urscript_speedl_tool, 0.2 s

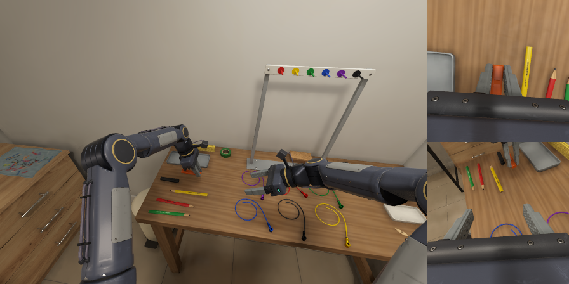R 141 541 430, -79 55 26, 38 11 92, 83. L -68 636 568, 33 94 -5, -15 0 -99, 18. Camera 709, 0 63 78, 100 0 0

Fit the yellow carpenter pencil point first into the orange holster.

speedl(in_tool([0.046, 0.007, 0.228, 0.18, -0.17, -0.27]), a=5) # right
rq_move(156) # right
speedl(in_tool([-0.053, 0.024, -0.040, -0.41, -0.25, 0.93]), a=5) # left
rq_move(255) # left
